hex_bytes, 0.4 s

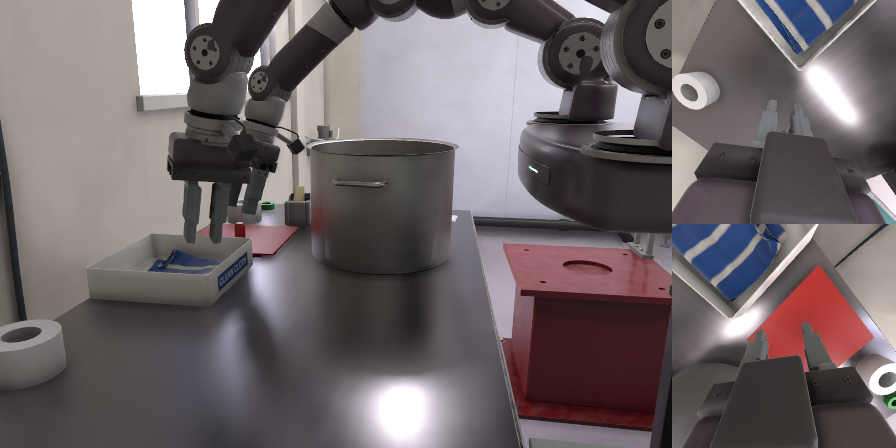R -182 220 1004, -27 95 -14, -70 -10 70, 50. L -174 187 685, -17 98 6, 90 13 41, 22. Base. Camera 315, 0 25 97, 100 1 0

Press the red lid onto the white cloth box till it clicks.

5EF98B7BF7C48FEB397815B78107597EF7CF488C42800800800
